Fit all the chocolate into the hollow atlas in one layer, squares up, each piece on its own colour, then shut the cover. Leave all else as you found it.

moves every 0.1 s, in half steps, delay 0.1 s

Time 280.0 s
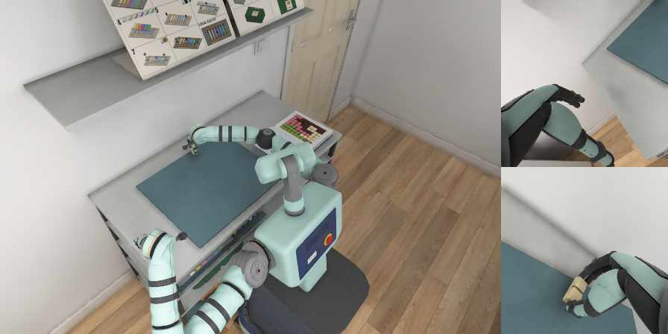C548 R442770528500600500452499588040t512513605i518565605m503565606e529730506 L429737370500600500580500439081t513510603i518411604m503410605e463736298

R595450516498494500500e586466565
R608470518498494500500e599474563 L504496501
R612484519498492500500
R612492519498492498500
R612496519498494498500
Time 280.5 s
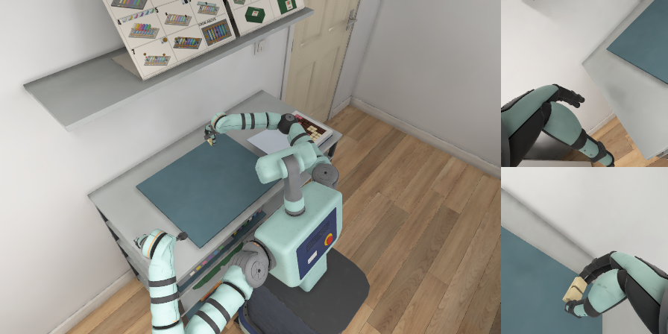C548 R470762532499600500446499584040t512513605i518565605m503565606e558724523 L430737371500600500580500439081t513510603i518411604m503410605e464736298

R612496519498494498500
R614498519498492498500
R614498519498492498500
R613498517498494498500
R613498517500494500500t501505499i500497500m500498499
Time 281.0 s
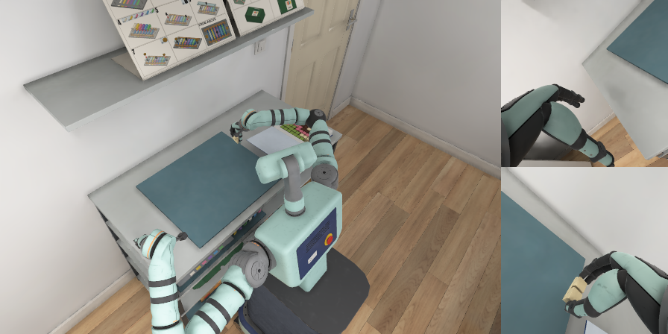C548 R497762536500600500441500581040t512513605i518565605m503565606e589722526 L430737371500600500580500439081t513510603i518411604m503410605e464736298

R612498519500494500500
R612498519498492498500
R612498519498492498500
R612498519498494498500
R612498519498494498500
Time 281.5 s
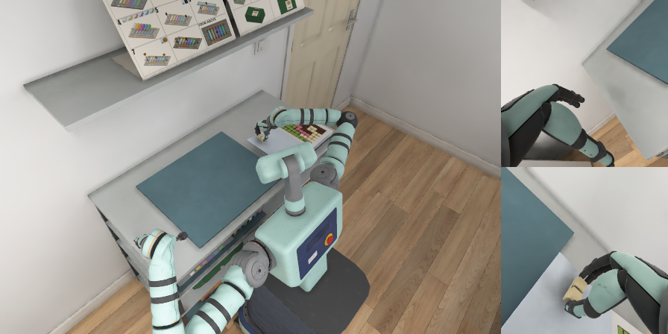C548 R528762541499600500436499577040t513513604i518565605m503565605e621716513 L430737371500600500580500439081t513510603i518411604m503410605e463736298

R611496517500492500500
R611496517500492500500e572476421
R610498519500494498500e561486425
R608502518500494498500e551492427
R608506518498492500500e544498434
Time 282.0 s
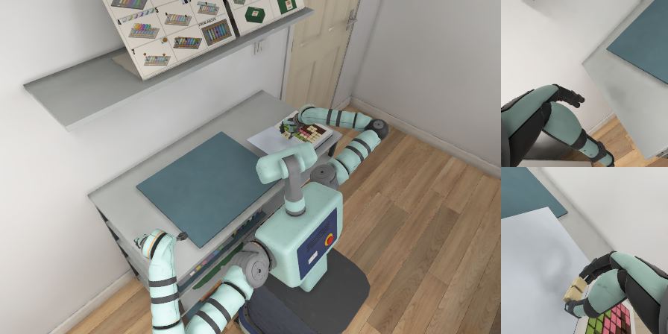C548 R562762546500600501430499572040t513513604i518565605m503565605e640710491 L430737371500600500580500439081t513510603i518411604m503410605e463736298

R601516517498492500500e535506447
R589524513500494498500
R559532508
R530534505500498498500
R512520502
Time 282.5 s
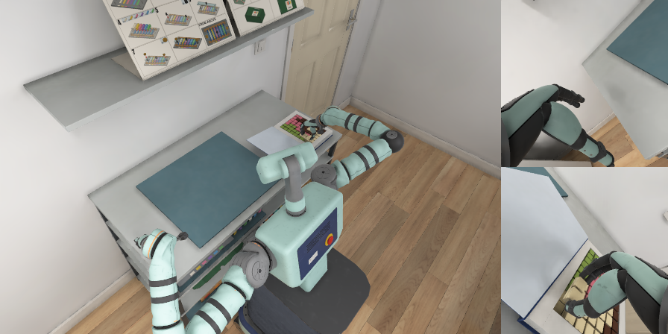C548 R581770549499600500427500568040t513513604i518565605m503565605e647712481 L430737371500600500580500439081t513510603i518411604m503410605e463736298

R502504498
hold
hold
hold
hold
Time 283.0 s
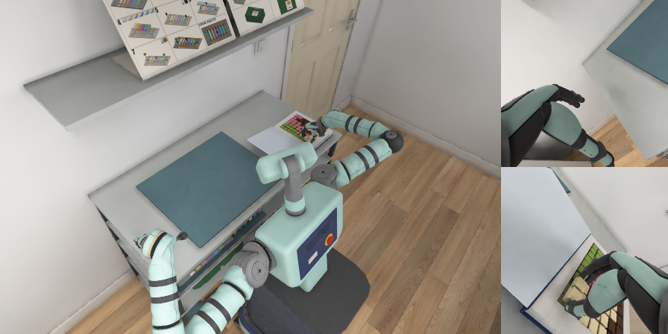C548 R581771549500600500427500568040t513513604i518565605m503565605e647712481 L430737371500600500580500439081t513510603i518411604m503410605e463736298

hold
R498496498
hold
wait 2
R500506498
R500514498
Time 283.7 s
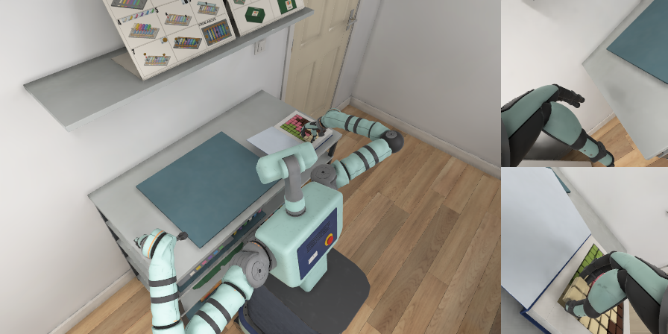C548 R581772549500600500427500568040t513513604i518565605m503565605e646712481 L430737371500600500580500439081t513510603i518411604m503410605e463736298

R502514498500498500500
R502508500
R500502500
R500500498
hold
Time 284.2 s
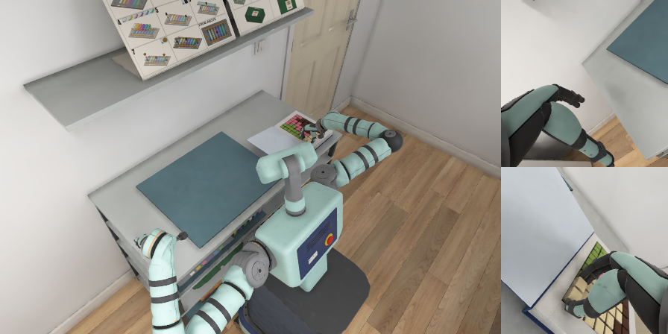C548 R581775549500600500426500568040t513513604i518565605m503565605e646712482 L430737371500600500580500439081t513510603i518411604m503410605e463736298

hold
Rt500504500i500498500m500499500
Rt500501500i500499500
Rt500499500i500501500m500501500
Rt500499500i500501500
Rt500498500i500502500m500502500
Rt500499500
hold
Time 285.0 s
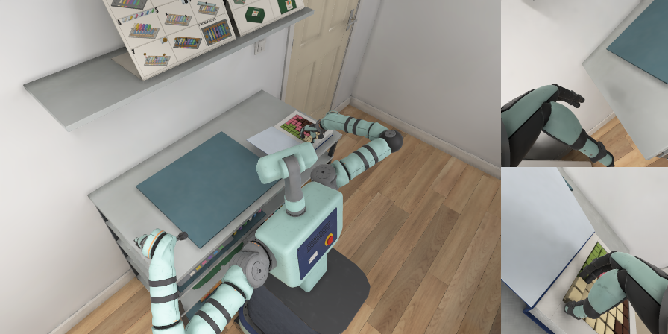C548 R581775549500600500426500568044t513511604i518567605m503567605e646712482 L430737371500600500580500439081t513510603i518411604m503410605e463736298

Ri500501500
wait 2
R502482498
R502468498
R500460498
R500462498
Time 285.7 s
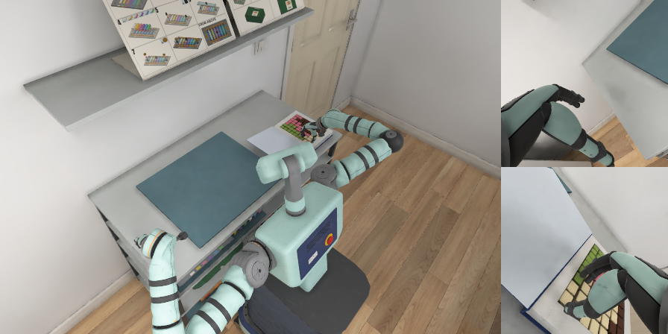C548 R581769549500600500426500568045t513511604i518568605m503567605e646711481 L430737371500600500580500439081t513510603i518411604m503410605e463736298

R502476498
hold
hold
hold
B496500500
B483500501
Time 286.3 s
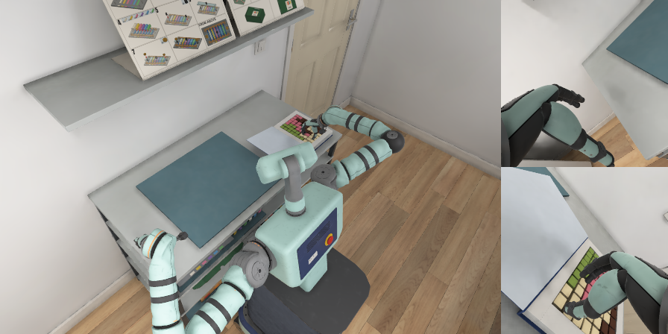C548 R581767549500600500426500568045t513511604i518568605m503567605e647711480 L430737371500600500580500439081t513510603i518411604m503410605e464736298

B468500501
B457500501
B454500501
B460500501
B473500500
